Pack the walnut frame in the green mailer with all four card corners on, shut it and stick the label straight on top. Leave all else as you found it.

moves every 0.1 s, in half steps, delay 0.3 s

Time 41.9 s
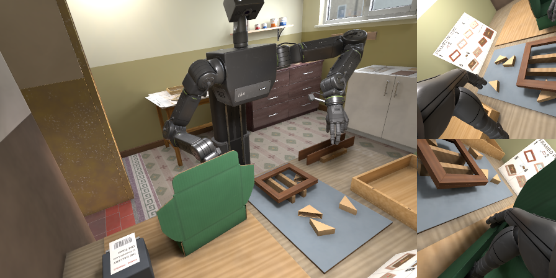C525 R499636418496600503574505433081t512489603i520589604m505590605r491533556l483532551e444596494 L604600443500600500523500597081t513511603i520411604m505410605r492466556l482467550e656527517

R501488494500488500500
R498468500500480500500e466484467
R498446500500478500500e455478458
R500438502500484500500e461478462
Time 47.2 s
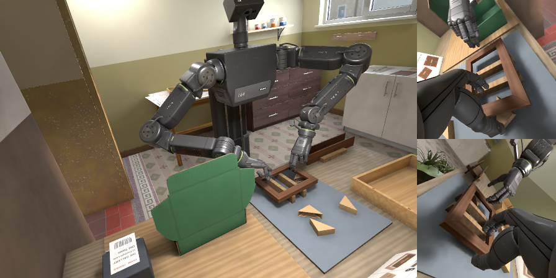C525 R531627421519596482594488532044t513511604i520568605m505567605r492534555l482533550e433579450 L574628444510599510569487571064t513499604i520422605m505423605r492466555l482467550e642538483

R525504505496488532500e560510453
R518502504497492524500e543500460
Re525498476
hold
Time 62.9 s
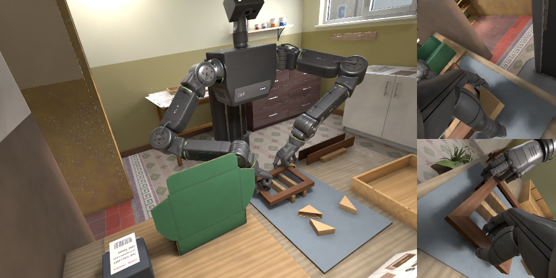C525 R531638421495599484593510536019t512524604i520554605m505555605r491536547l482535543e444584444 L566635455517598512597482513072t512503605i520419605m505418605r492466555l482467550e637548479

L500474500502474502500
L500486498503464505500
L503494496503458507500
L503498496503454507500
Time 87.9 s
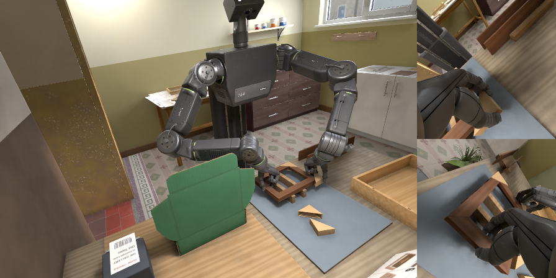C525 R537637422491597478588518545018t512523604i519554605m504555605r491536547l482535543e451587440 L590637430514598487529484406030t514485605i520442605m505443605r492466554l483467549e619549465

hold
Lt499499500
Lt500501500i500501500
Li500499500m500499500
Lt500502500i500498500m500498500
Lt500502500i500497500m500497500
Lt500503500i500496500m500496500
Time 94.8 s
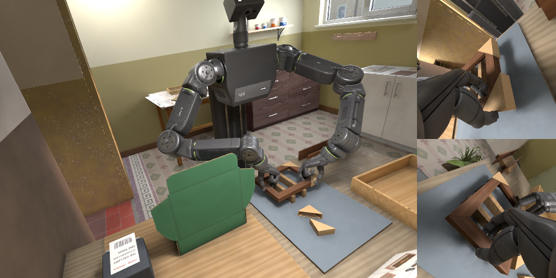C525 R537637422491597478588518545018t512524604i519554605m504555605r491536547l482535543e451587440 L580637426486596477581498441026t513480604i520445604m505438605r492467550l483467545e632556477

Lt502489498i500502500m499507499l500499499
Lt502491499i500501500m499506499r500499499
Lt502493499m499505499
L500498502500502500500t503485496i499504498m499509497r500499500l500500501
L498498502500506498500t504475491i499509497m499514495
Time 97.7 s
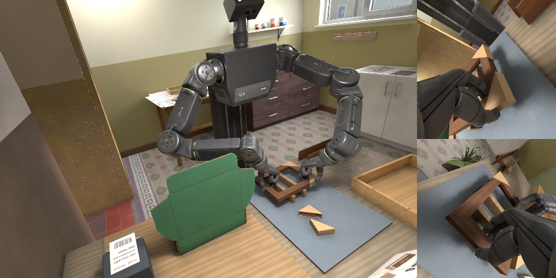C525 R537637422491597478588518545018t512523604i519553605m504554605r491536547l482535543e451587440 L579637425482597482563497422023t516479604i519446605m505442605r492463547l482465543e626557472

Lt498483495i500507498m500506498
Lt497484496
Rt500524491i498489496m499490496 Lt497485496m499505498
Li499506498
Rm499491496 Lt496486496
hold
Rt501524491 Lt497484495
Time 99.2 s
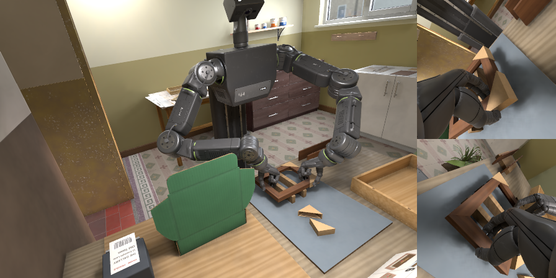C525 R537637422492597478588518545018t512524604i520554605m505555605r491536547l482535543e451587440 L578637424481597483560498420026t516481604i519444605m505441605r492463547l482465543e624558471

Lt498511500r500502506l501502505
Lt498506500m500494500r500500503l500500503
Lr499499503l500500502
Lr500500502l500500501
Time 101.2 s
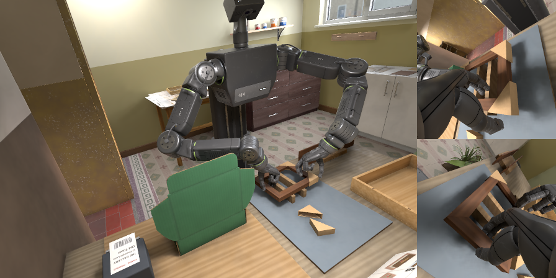C525 R537637422492597478588518545018t512524604i520554605m506555605r491536547l482535543e451587440 L581631428494597476593497464054t513494605i520428606m506427605r492466555l482468550e638551482

L503522507500480500500
Rt503523491 L501530504500488500500
L501528504
L500518502
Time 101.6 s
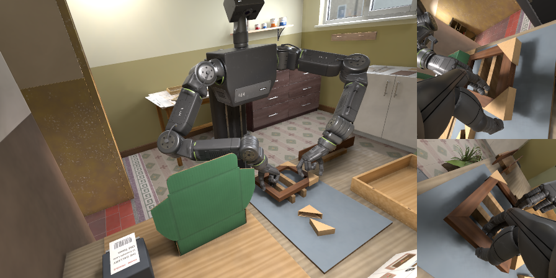C525 R537637422491597478588518545018t512524604i520554605m506555605r491536547l482535543e451587440 L582632430500597476599497487054t513494605i520428606m506427605r492466555l482468550e642548485

hold
Rt503523491i498488496m499487495
hold
hold
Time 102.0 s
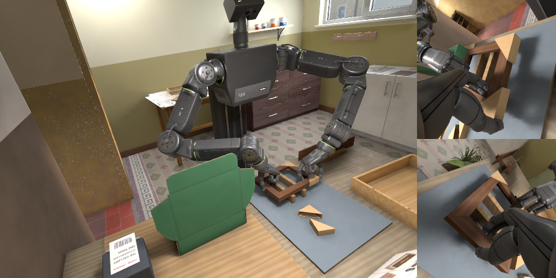C525 R537637422491597478588518545018t513524604i521554605m506556605r491536547l482535543e451587440 L582636430501597476600497492054t513494605i520428606m506427605r492466555l482468550e641550485

L500500502500502500500t500494500i500504500m500506500
L498500502t500489500i500509500m500511500
L498498502500502500500t500488500i500510500m500512500
L496498501500502500500t500501500i500511500m500498500
Lt500495499i500499499m499499499
L496498501500504500500t500487498i500500499m499503499r500500498l500500498
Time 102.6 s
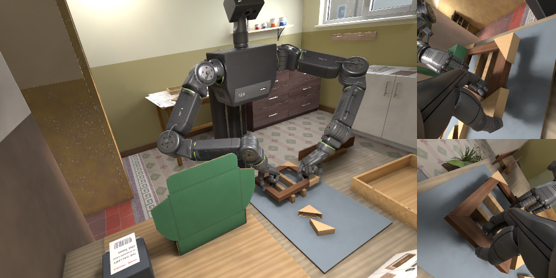C525 R537637422491597478588518545018t513524604i521554605m506555605r491536547l482535543e451587440 L582637430501597476600497491047t513491605i520431606m506432605r492466555l482468550e641551485

Lt501476495i499503498m499510497
L497498504t501477496i499507499m500509498r500500497l501500498
Lt501477494i499512498m500512497l501499498
Li499513498m500511498r500500498
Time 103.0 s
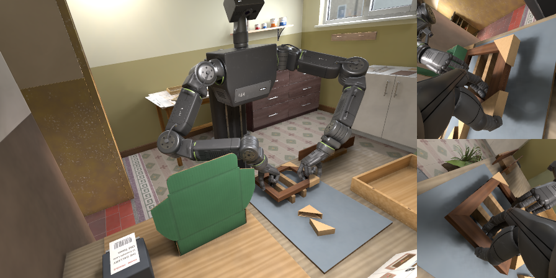C525 R537637422491597478588518545018t514524604i521554605m506555605r491536547l482535543e451587440 L582637430501597476599497490040t514489604i520437605m505435605r492466555l482468550e641551484

Lt501479494i499514497r500500498l500500498
Lt501478494r500500498l500500498
Ri498490496m499489495 Lt501477493r500500498
Li500512497r500500498l500500498
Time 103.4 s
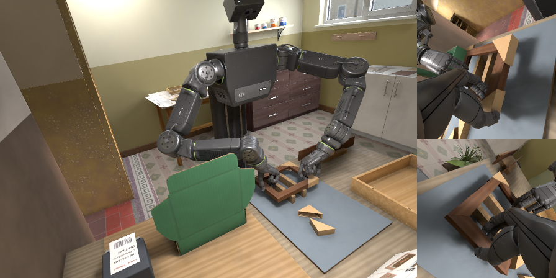C525 R537637422491597478588518545018t514523604i521554605m506554605r491536547l482535543e451587440 L582636430500597476599497489029t514482604i519439605m505442604r492466552l483467547e641551484

hold
Lr500499498l500499499
Rt501513496i499494498m499494498 Lt500488498i500506499m500503500r500500499
Rt500499500i500499500m500499500 Lt499500500i499500500m500501500r500500501l500500501
Ri500501500m500501500 Lt500501500i500499500m500499500
Rt500499500i500502500m500502500 Lt500501500i500499500m500498500
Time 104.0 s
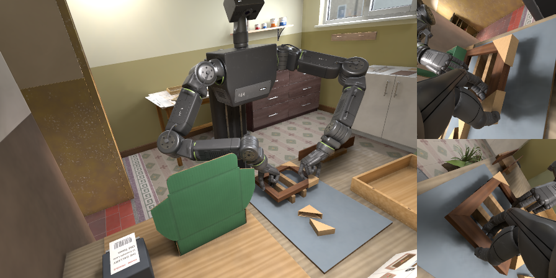C525 R537637422491597478588518545018t514523604i520554605m506555605r491536547l482535543e451587440 L582636430500597476599497489028t514482604i519440605m506443604r492466548l482466544e641551484

R500500502t500499500i500502500m500502500 Lt500501500i500498500m500498500
Rt500498500i500502500m500503500 Lt500502500i500497500m500497500
Rt500492500i500508500m500508500r500500502l500500501 Lt500505500i500493500m500493501r500500502l500500501
Rt499487500i500514500m500513500r500499503l500499505 Li501495500m499493501r500501502l500501503
Rt499484500i500518500m500517500r500498506 Lt499503500m499494501r500501503
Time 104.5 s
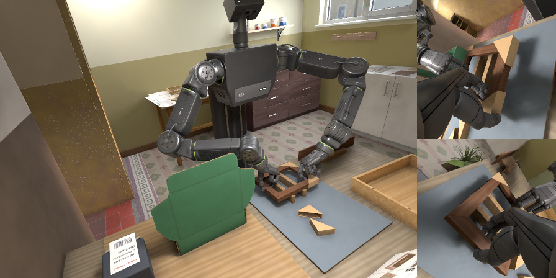C525 R537637422492597478588517545024t513520604i521557605m505557605r491536547l482535543e451587440 L582636430500597476599497489034t513485605i519438605m506441604r492466550l482467545e641551484

Rt499487500i499514500m500514500r500499503l500499502 Lt499500500i501500500l500500503
Rl500500501 Lr500500502l500499502
Rt500497500r500500502l501500501 Ll501500501
Lr500500502l501500501
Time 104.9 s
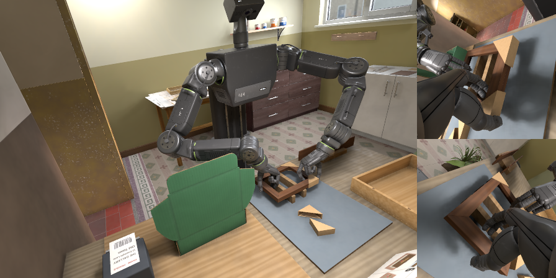C525 R537637422492597479588517545054t513506604i521573605m505572605r491534551l481534547e451587440 L582636430500597476599497489044t513490605i520432605m505433605r492467552l482468547e641551484

Rl501500501
Rr500500502l500500501 Ll500500501
Lr500499501
R500490502
R500474502
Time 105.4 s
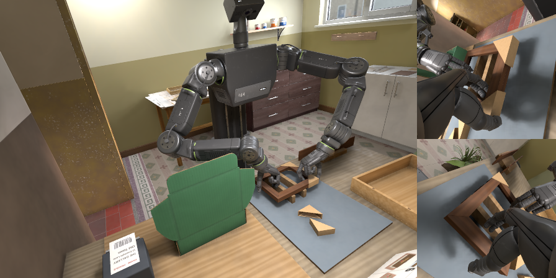C525 R537637422492597479588517545064t512501604i520577605m505578605r491534554l482533549e451587440 L582636430500597476599497489044t513489605i520433605m505433605r492467555l482467550e641551484

R496456501l501500501 L500490502
R489444502503504496500 L500476502
R478446500504510489500 L499460506500498498500e508464500
R462458498509520477500l500499500 L495450513501494496500e509444496
R450470496512526470500 L489452526502486492500e506430491
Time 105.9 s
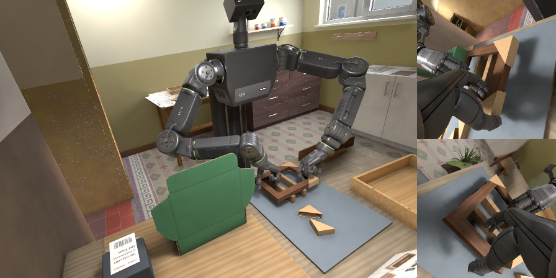C525 R537633422492597479588517545064t512501604i520577605m505578605r491534555l482533550e450586439 L582636430500597476599497489044t513489605i520433605m505433605r492466556l482467550e641551484

R444478495513530466500 L482462541502474488500e497420483
R446480493515532464500 L479476545504464489500e495428485
R452482495515532464500 L480490541507458497500e494458491
R460484496517532465500 L484502529509454504500e502496502
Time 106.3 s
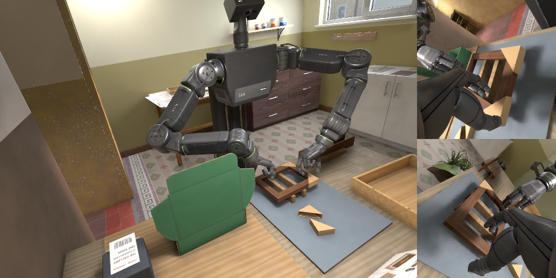C525 R531626422502599484593504536064t512501604i520577605m505578605r491534555l482533550e442581441 L581629432504597476600494494044t513489605i520433605m505433605r492466556l482467550e642543484

R468484498517532465500 L487506522513454509500e513526519
R474486499519532465500 L490508518515454509500e515544525
R480486498519532467500 L493504515515458507500e518544530
R486488499521532467500 L493502515513464505500e512536523
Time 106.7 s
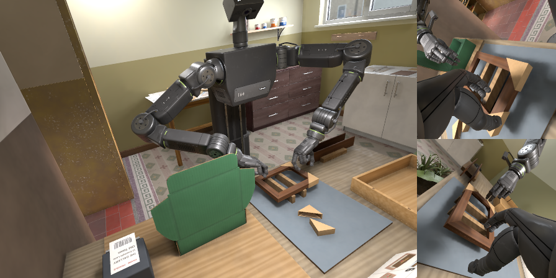C525 R524623421519598491597483518064t512501604i520577605m505578605r491534555l482532550e429570447 L578627438511598482598492516044t513489605i520433605m505433605r492466556l482467550e641534482

R492490498521532467500 L494500511509472504500
R498490500523532468500 L496498509506482501500
R504492499523532468500 L497498505
R513492498524532470500 L499500504502496500500
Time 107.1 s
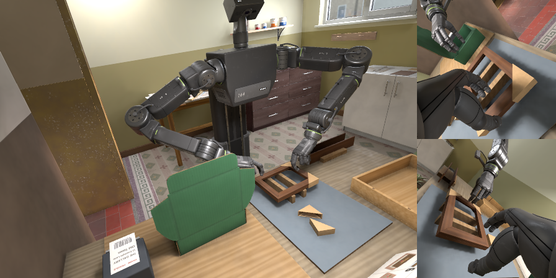C525 R522621421536593497593464498064t512501604i520577605m505578605r491534555l482532550e423563452 L577628441511599492592493537044t513489605i520433605m505433605r492466556l482467550e644541487

R520494500526532471500 L500500502
R531494500528530471500
R541496498530530473500
R556498497531530478500
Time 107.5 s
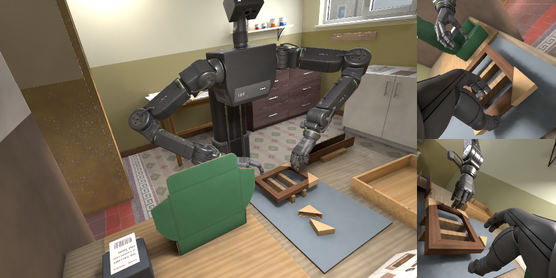C525 R523619421552585501583450476064t512501604i520577605m505578605r491534555l482532550e422569461 L576628441511599495590492543044t513489605i520433605m505433605r492466556l482467550e645543488

R569500493535532480500
R581500492535528487500
R582502488532526494500e538466363
R577506483528522502500e547458354
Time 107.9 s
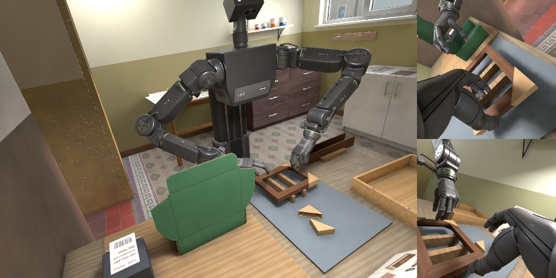C525 R530619420564576504569445454064t512501604i520577605m505578605r491534555l482532550e425577466 L576628441510599495590493543044t513489605i520433605m505433605r492466556l482467550e645543488

R575512474526522511500e563462366
R582516467526520524500
R587518462524516535500
R584522460520512545500
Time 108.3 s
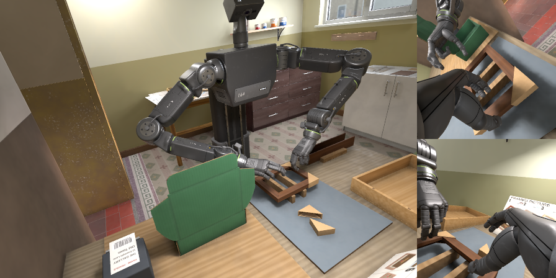C525 R544619418569572509559452435064t512501604i520577605m505578605r491534555l482532550e431574448 L576628441510599495590493543044t513489605i520433605m505433605r492466556l482467550e645543488

R574522458515508550500
R562520457508506553500
R551516457504504552500
R543514458502502553500
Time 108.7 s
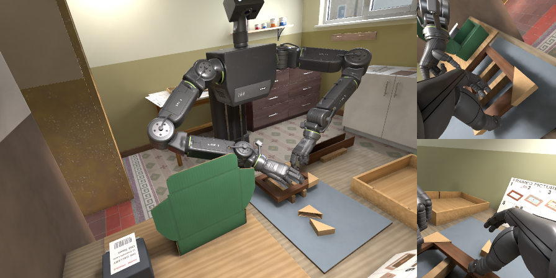C525 R558623411556582512559471424064t512501604i520577605m505578605r491534555l482532550e446570428 L576628441510599495590493543044t513489605i520433605m505433605r492466556l482467550e645543488

R537514458500500553500
R533514460498500553500e607450456
R528514463496500550500
R524514464495498548500
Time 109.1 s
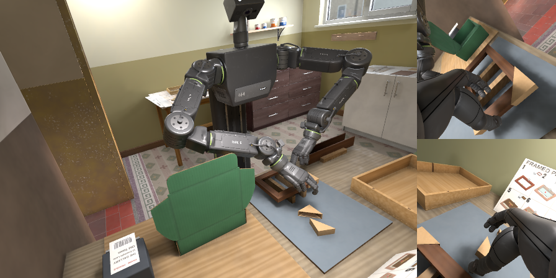C525 R565627404531594514562491422064t512501604i520577605m505578605r491534555l482532550e464563415 L576628441510599495590493543044t513489605i520433605m505433605r492466556l482467550e645543488

R518512469496498542500
R513508476496498532500
R507504485496500522500
R503500495498500512500
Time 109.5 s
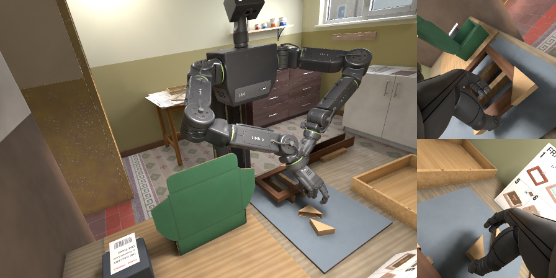C525 R569630397504599512563507423064t512501604i520577605m505578605r491534555l482532550e480556409 L577628441510599495590493543044t513489605i520433605m505433605r492466556l482467550e645543488

hold
hold
hold
hold
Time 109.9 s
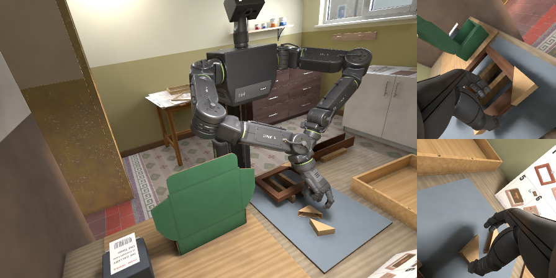C525 R570631395491599511562514423064t512501604i520577605m505578605r491534555l482532550e489554408 L577628441510599495590493543044t513489605i520433605m505433605r492466556l482467550e645543488

hold
R498500500
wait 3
R500500502 L499510504498500500500
L499520506
L499530506
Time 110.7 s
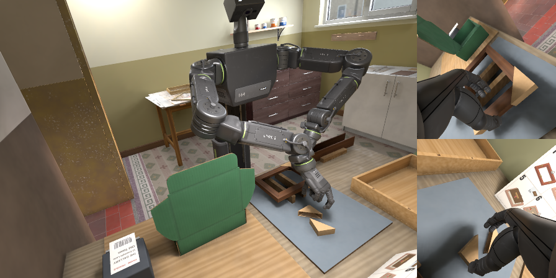C525 R570631394491599511562514423064t512501604i520577605m505578605r491534555l482532550e489553408 L577628441510599495590493543044t513489605i520433605m505433605r492466556l482467550e645543488

L497534504
L498534502
L498528502
L498518502
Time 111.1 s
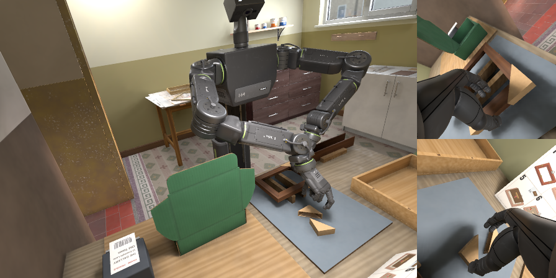C525 R570631394491599511562514423064t512501604i520577605m505578605r491534555l482532550e489554408 L577631442510599495590493543044t513489605i520433605m505433605r492466556l482467550e645545488

L500508502
hold
hold
Lt500497500i500503500m500503500
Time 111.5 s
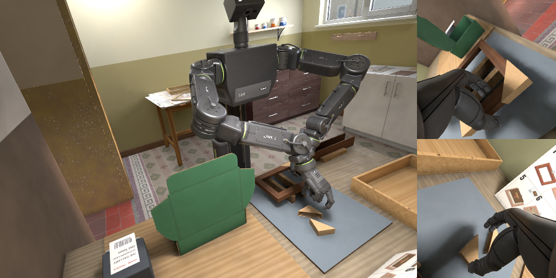C525 R570631394491599511562514423064t512501604i520577605m505578605r491534555l482532550e489554408 L576636441510599495590493543044t513489605i520433605m505433605r492466556l482467550e644549488

Lt500491500i500508500m500509500
Lt500488500i500512500m500512500
Lt500488500i500512500m500511500
Lt500496499i500503499m500502499
Lt501489496i499504498m500505497r499500498l500500498
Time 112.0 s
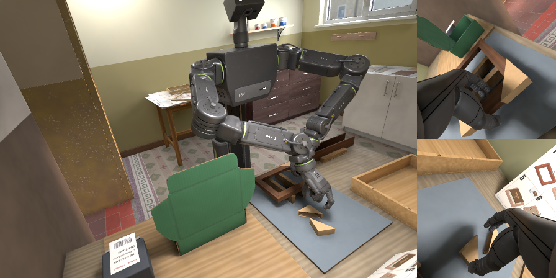C525 R570631394491599511562514423064t512501604i520577605m505578605r491534555l482532550e489554408 L577636441510599495590493543038t513486605i520436605m505436605r492466556l482467550e644549488

Lt502479492i498509497m500509496
Lt503474490i498512496m500512495r500500497l501500498
Li499512496l501500498
Lt503475490i499514496m499514495r500500498
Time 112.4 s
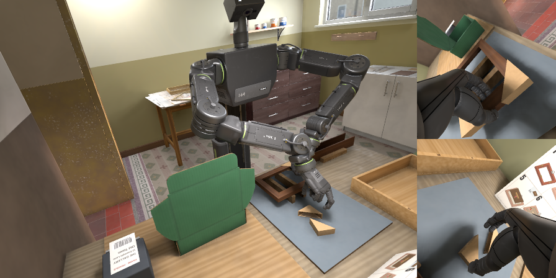C525 R570631394491599511562514423064t512501604i520577605m505578605r491534555l482532550e489554408 L577636441510599495590493543020t513477604i520444605m505444605r492466555l482467549e644549488

Lr500500498l500500498
Lt503474490r500500498l500500498
Lt503474489r500500498
hold
Lr500500498l500499498
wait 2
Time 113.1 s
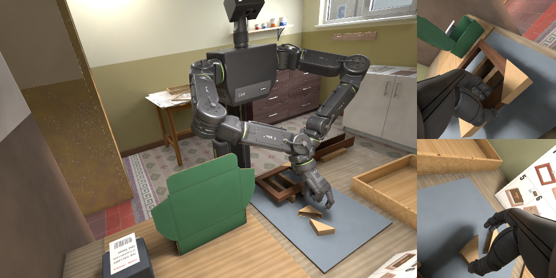C525 R570631394491599511562514423064t512501604i520577605m505578605r491534555l482532550e489554408 L577636442510599495590493543019t513476604i520445605m505445605r492466550l482467545e644549488

R498512502 Lr500499499l500499499
R496526501
R496542501
R498550502e515526509
R498550502e515524509 Lt502475490r499499499
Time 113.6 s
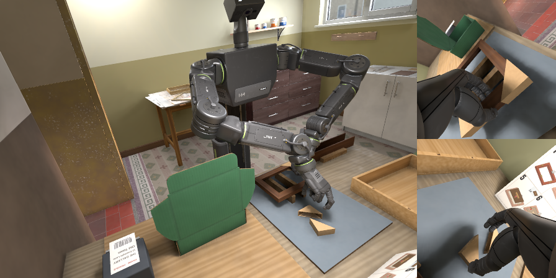C525 R570632394491599511562514423064t512501604i520577605m505578605r491534555l482532550e489554408 L577636442510599495590493543018t513476604i520445605m505445605r492466548l482466543e644549488

R500546502e515522509
R498538502
R498530502
R497518504
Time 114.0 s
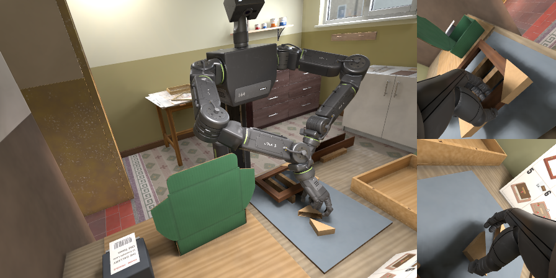C525 R570640394491599511562514423064t512501604i520577605m505578605r491534555l482532550e491558409 L577636441510599495590493543019t513476604i520445605m505445605r491465547l482465543e644549488

hold
hold
R500500502
Li498512496m500512495r500499499
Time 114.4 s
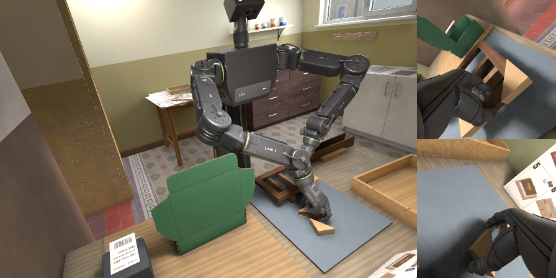C525 R570644394491599511562514423064t512501604i520577605m505578605r491534555l482532550e492561410 L577636441510599495590493543019t513476604i520445605m505445605r491465547l482465543e644549488

hold
Rt500506500i500494500m500495500
Rt500511500i500488500m500489500
Rt500512500i500487500m500488500
Rt500511500i500488500m500488500
Rt500505500i500495500m500495500
Rt500498500i500495500m500495500
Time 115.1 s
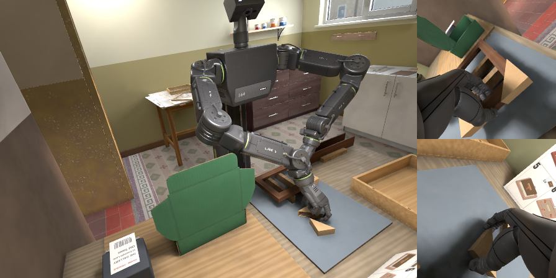C525 R570645394491599511562514423054t512506605i520572605m505573605r491534555l482532550e492561410 L577636441510599495590493543019t513476604i519445605m506445605r491464547l482465543e644549488

Rt500501500i500499500m500498499
Rt501504500i500498500m500498499r500500499l500501499
Rm500499499r500500498l501500498
Rt500505500i499497500m500498500
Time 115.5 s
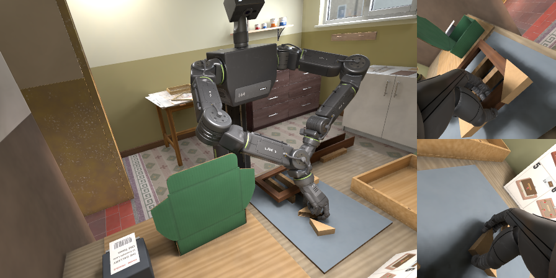C525 R570644394491599511562514423041t512510605i520563605m505565606r491534555l482532550e492561410 L577636442510599495590493543019t513476604i519445605m506445605r491464547l482465543e644549488

Rt500505499i499497499m500497500r500500498l501500498
Ri500496499m500497500r500500498
Rt500505499
Ri500497500r500501498l500501499
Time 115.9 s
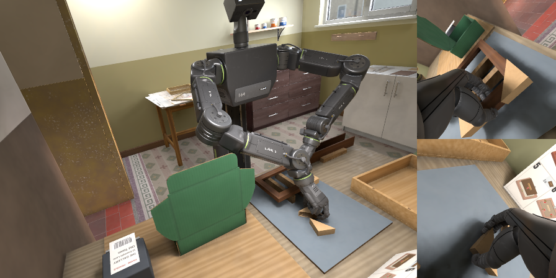C525 R570645394491599511562514423037t513513605i520562606m505563605r491534554l482533548e492561410 L577636441510599495590493543019t513476604i519445605m506445605r491464547l482465543e644549488

Rm500498500
Rm500498500
hold
hold
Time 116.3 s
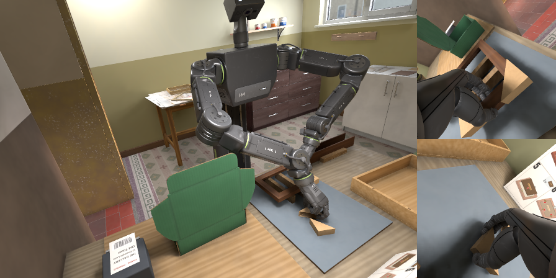C525 R570645394491599511562514423034t512514604i520560605m505561605r492534552l482533547e492561410 L577636442510599495590493543019t513476604i519445605m506445605r491464547l482465543e644549488

R498486502
R498472502t501505500i499497500m500498500
R500454502
R500442502
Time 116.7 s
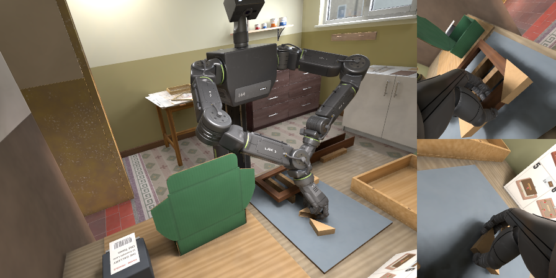C525 R570644394491599511562514423033t512515604i520559605m505560605r492535551l482534546e492561410 L577636442510599495590493543019t513476604i519445605m506445605r491464547l482465543e644549488

R495428507500496500500e480458486
R487422514502490500500e473450484
R472434527504478499500e456454487
R459456541506466499500i500497499e447462491
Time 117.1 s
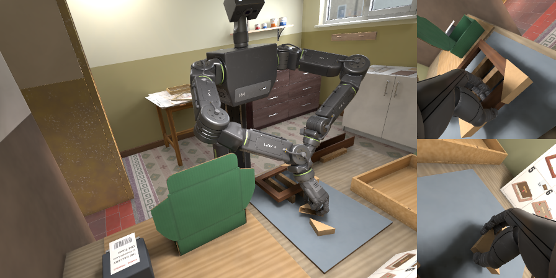C525 R570639394491599511562514423031t512515604i520559606m505559605r492535551l482534546e491558409 L577636441510599495590493543019t513476604i519445605m506445605r491464547l482465543e644549488

R449476551508456500500
R444488554508452500500t500503500r500500501
R444494556510450500500t500504500
R444496556510450500500
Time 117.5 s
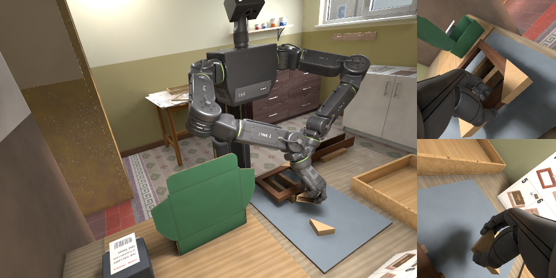C525 R566628397491599511569515429031t512515604i520559606m505559605r492535551l482534546e484551407 L577636442510599495590493543019t513476604i519445605m506445605r491464547l482465543e644549488

R444498556510450502500
R444498556508452502500
R446500557508452502500t501503499l500499501e467476504
R446500557508452502500t501502499r500500501e471470502
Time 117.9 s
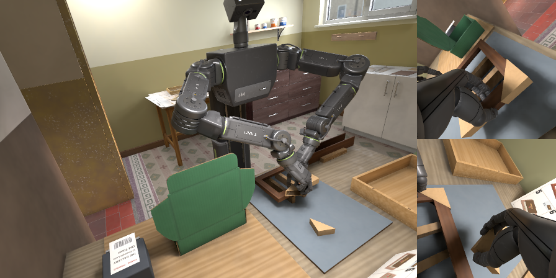C525 R558627406487598513586517451030t512516605i520558605m505559605r492535552l482534546e475547407 L576636441510599495590493543019t513476604i519445605m506445605r491464547l482465543e644549488

R446500557509450504500l500499502e477470502
R446500557509450504500r500500501
R446500557509450506500t501505500l501500500
R446500557507452505500t501506500i499498500m501499500
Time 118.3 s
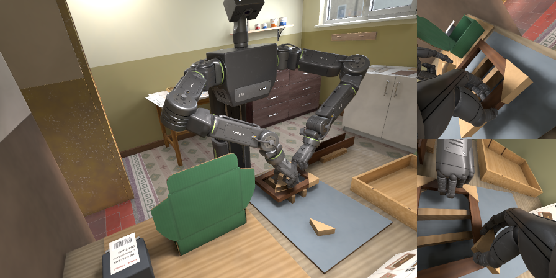C525 R548627416483598513596520480030t512515604i520558605m505558605r492534552l482533547e467542408 L576636441510599495590493543019t513476604i519445605m506445605r491464547l482465543e644549488

R446500557507452505500r500500499l500501499e476500507
R446500558507452505500i499497500l500501499e474506509
R446500558507450507500t501503500m500499500
R446500557507450507500i500498499
